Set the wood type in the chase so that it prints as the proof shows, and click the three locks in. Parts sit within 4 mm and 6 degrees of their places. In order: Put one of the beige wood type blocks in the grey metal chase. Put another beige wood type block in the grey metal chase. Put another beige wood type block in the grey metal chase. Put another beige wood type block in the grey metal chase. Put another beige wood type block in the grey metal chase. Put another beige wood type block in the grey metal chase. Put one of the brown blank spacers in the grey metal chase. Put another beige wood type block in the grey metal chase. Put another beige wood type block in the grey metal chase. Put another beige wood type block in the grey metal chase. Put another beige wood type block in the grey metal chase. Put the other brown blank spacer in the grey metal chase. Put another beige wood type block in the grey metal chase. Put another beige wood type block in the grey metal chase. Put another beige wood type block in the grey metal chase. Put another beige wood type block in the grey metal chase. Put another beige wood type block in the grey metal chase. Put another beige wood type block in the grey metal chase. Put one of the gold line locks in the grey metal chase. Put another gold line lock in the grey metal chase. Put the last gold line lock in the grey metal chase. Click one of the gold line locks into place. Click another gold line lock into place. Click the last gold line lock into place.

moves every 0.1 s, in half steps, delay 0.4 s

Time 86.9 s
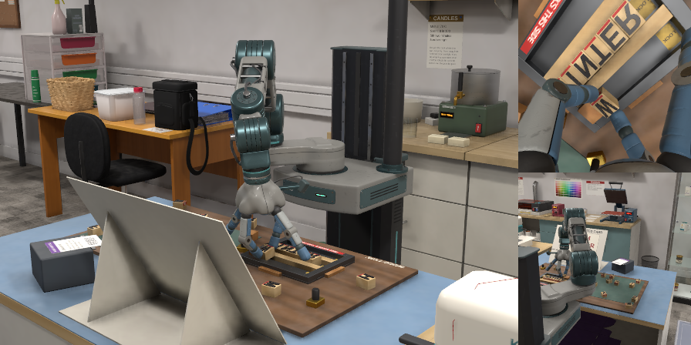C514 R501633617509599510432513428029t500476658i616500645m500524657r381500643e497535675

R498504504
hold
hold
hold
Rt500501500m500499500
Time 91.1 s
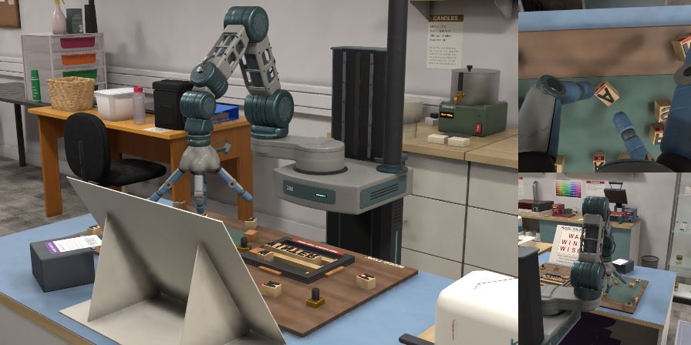C514 R460632689500600500500500400041t500470658i624500638m500530657r376500638e488517731

Rt500505500m500496500
Rt500503500m500496500
Rt500502499i499500500m500497499r501500501
Ri498500502r502500502
Ri496500503r503500503
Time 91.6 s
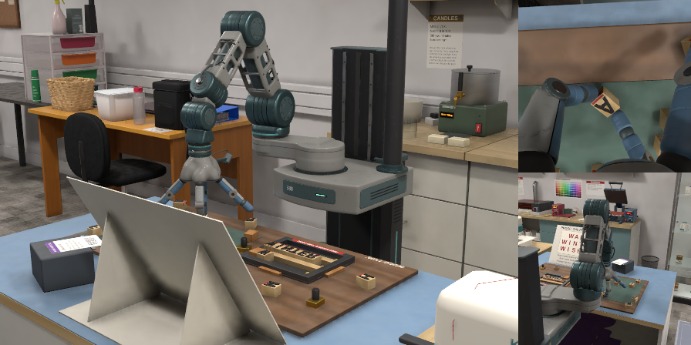C514 R460636688500600500500500400030t500476658i624500638m500525657r376500638e487519730

R500498500i495500505r503500503
R500492500
R500482500i496500503
R500468500i499500500r501500501
R502458498500502500500
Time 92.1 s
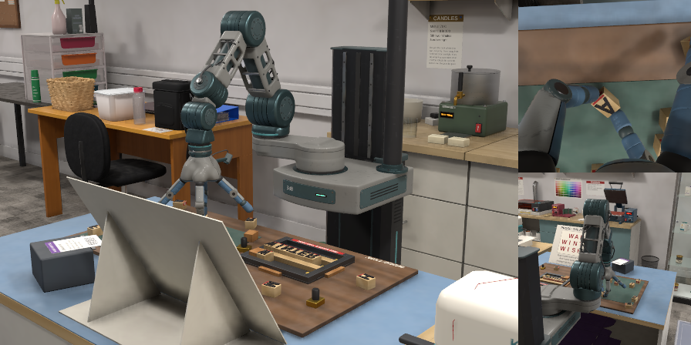C514 R460636688500600500500500400029t500477658i621500641m500525658r378500640e487519730

R510454482502506500500i499500501
R523458463502510498500
R540468433502518498500
R555478409504524496500
R563490394506528496500
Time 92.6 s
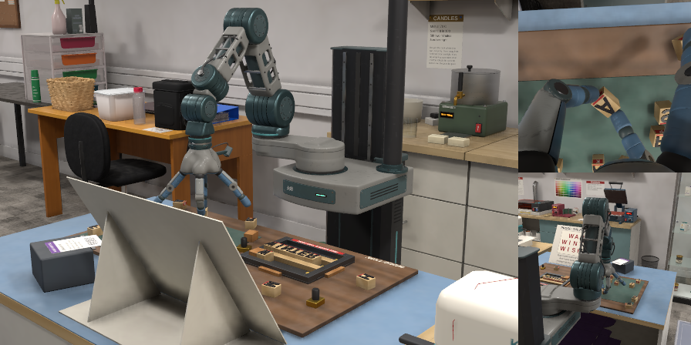C514 R460629688500600500499500400029t500477658i618500643m500525658r380500642e491516733

R567498390504530496500
R569500390504530496500
R567500392504530496500e504528414
R565502390504530498500
R567502392504530498500
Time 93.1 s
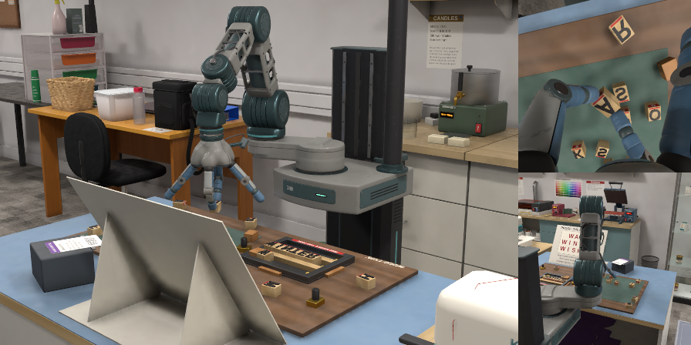C514 R473623667502600503479504402029t500477658i616500645m500525658r380500642e492517719

R567500390504530498500
R567502392504530498500
R565508398504530498500
R559518406504526498500
R542526429502520498500
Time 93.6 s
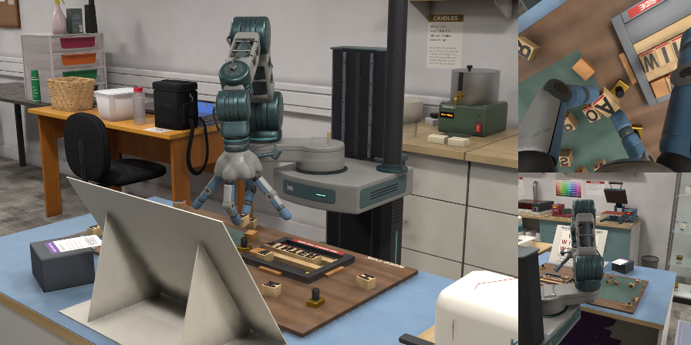C514 R491623638506600507453509412029t500477658i616500645m500525658r380500642e494524694

R525526457500512498500
R511516480500506500500
hold
R500500500498500500500
hold
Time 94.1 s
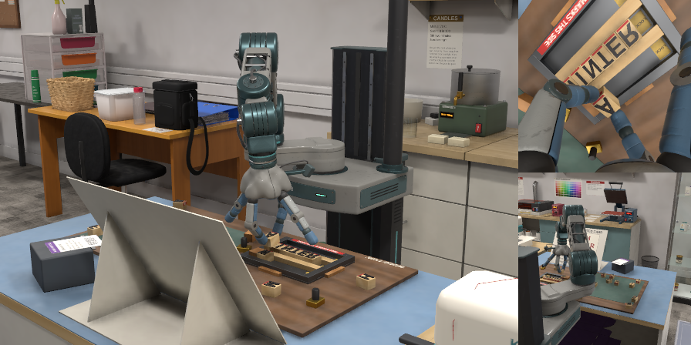C514 R505627614509599510435513426029t500477658i616500645m500525658r380500642e499533673

hold
R502512502498500500500
R504520502e500510504
R500522504498500500500
R498516502
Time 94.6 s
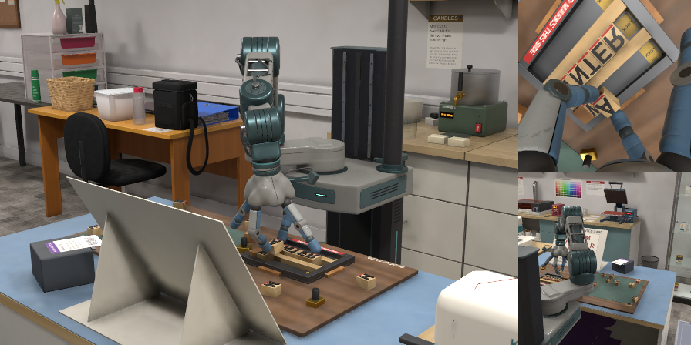C514 R506628613509599509433513427029t500477658i616500645m500525658r380500642e499533672

R498512502
R498508500
R496504500
R496502500498500502500
R498502502492500506500
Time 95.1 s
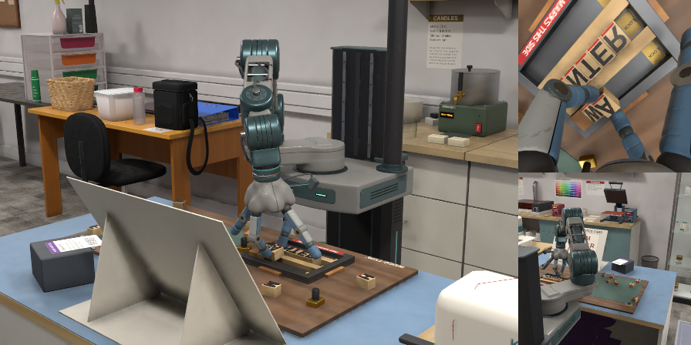C514 R506632614509599508433512426029t500477658i616500645m500525658r380500642e499535672

R502504506488500512500
R502506508488502514500
R500506506488500512500
R498506506
R498504506
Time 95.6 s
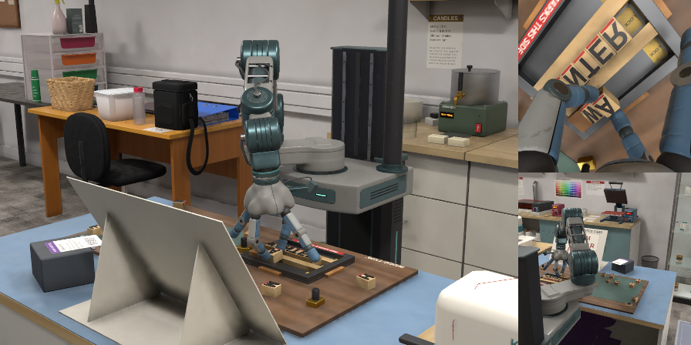C514 R506634614507600504433508426029t500477658i616500645m500525658r380500642e500534675

hold
hold
hold
hold
hold
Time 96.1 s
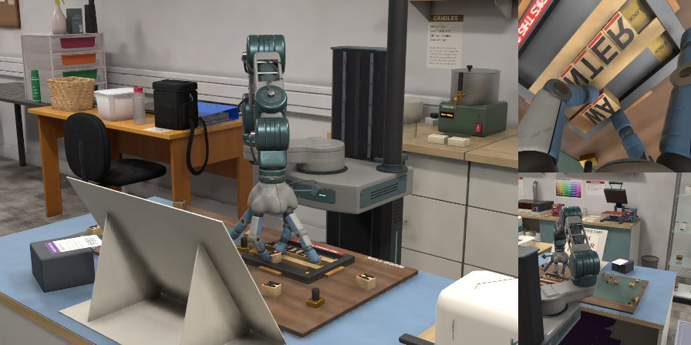C514 R505635615500600498433498426029t500477658i616500645m500525658r380500642e502532678

R500502502
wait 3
Rt500501500m500498499
Rt500499500m500499500
Rt500497500m500502500
R498500500t500495500m500504500
R498496500
R498492500t500498501m500501500
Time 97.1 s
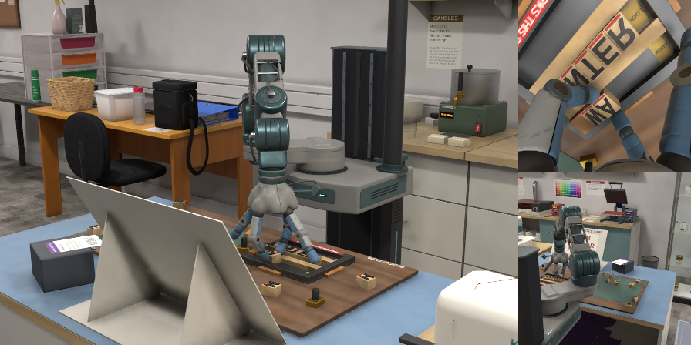C514 R505635615500600498433499426029t500478657i616500645m500526658r380500642e502532678

R500484498t500494501i503500497m500501500r498500498
R500478502t500494501i505500495r497500497
R496470516500496500500t500496500i506500495
R491464538500492500500t500499500i505500496r497500498
R486470568500486500500
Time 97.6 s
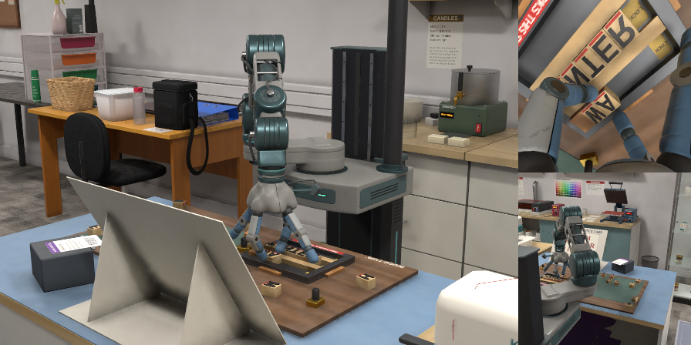C514 R505634615500600498433499426036t500474657i616500645m500529658r380500642e502532679

R479482593502480502500i502500498
R475492611502476500500r499500499
R475498615502476500500
R475500617502476500500
R475500617504476500500
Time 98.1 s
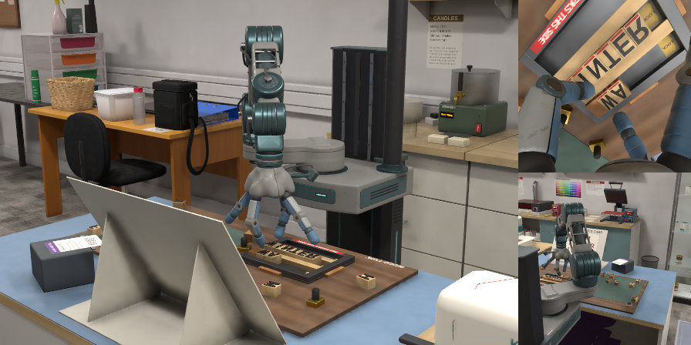C514 R503627625500600498439498421041t500469658i623500639m500530658r377500639e501524692

R475500617504476500500
R475500617504476500500e501482594
R477500613502476500500
R479500603502478500500
R484500574502484498500
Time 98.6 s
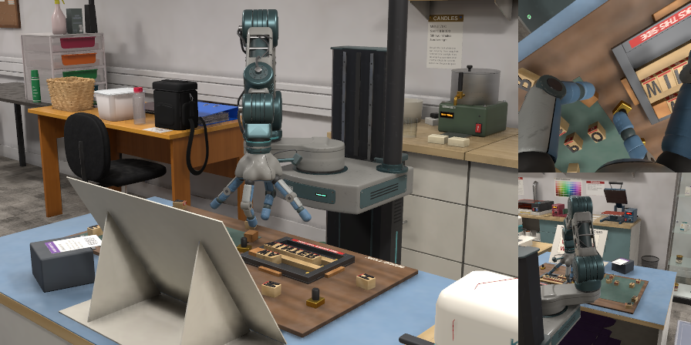C514 R496626656500600499458499409041t500470658i624500638m500530658r376500638e499515716

R489500546504490498500
R493500522
hold
hold
hold
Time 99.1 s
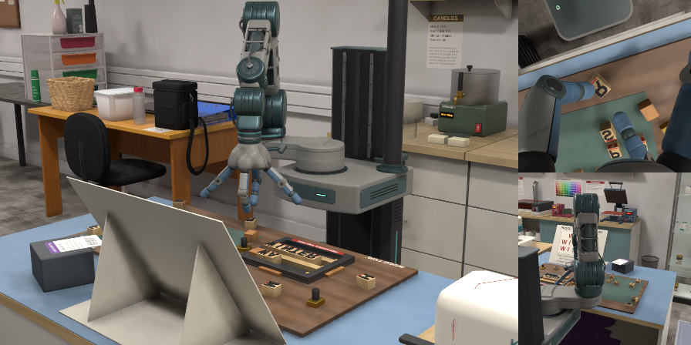C514 R491626681500600499476499403041t500470658i624500638m500530658r376500638e500512735

hold
hold
hold
R500498498
hold
hold
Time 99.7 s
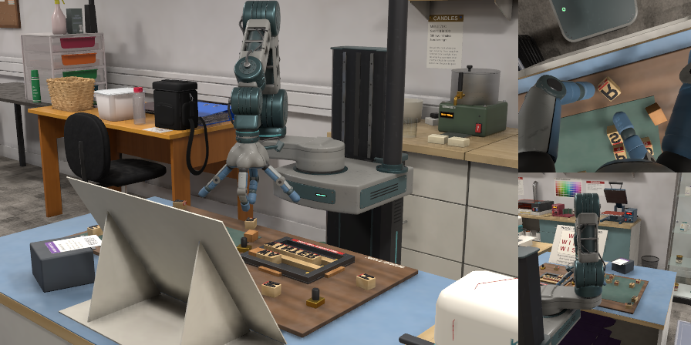C514 R491626683500600500477501403041t500470658i624500638m500530658r376500638e500512735

hold
R500506500
R502514498
R504524494500502500500
R504532492500504500500
R504536494
R502534498t500506500m500494500
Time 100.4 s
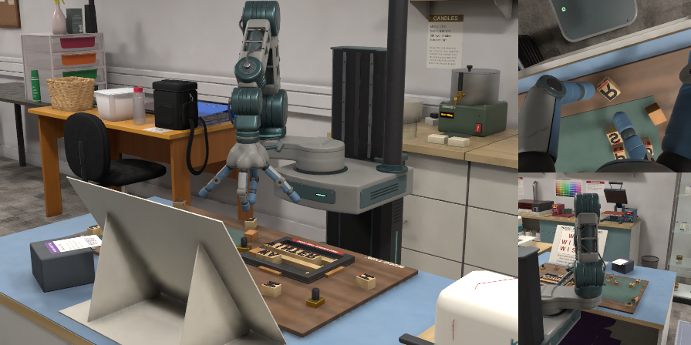C514 R491627683500600500477501403041t500470658i624500638m500530658r376500638e500512734

R500526500
R500518500t500506500m500494500
Rt500506500m500494500
Rt500501500m500497500
Rt500502499i498500502m500496498r501500501
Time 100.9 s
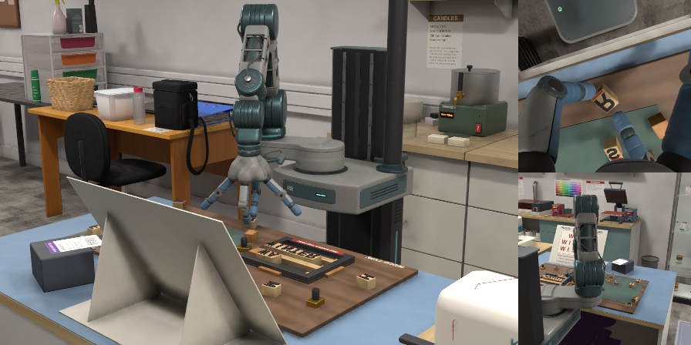C514 R491636682501600501475501403033t500474658i624500638m500526658r376500638e498515726

Rt500502498i496500504r502500502
Ri495500504r503500503
Ri495500504r503500503
hold
R500492500i497500502
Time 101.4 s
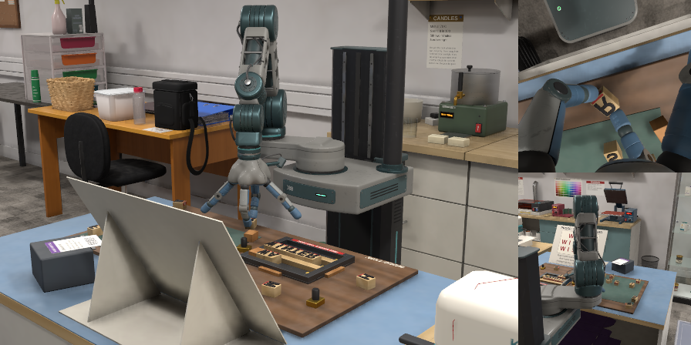C514 R492637681500600500475501403029t500476658i623500639m500524658r377500639e498515725

R500480500
R500466500
R500458496500502500500
R505454480500504500500
R511456458502508498500
R520466425504514498500
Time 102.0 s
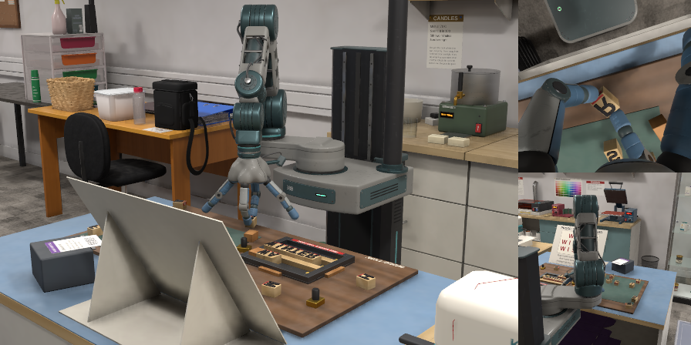C514 R492634681500600500475500403029t500476657i616500644m500524658r380500642e499514729

R527478397504520496500
R531490381504522496500
R533498377506524496500
R533500375506524496500e501538390
R533500375504524496500e501544392
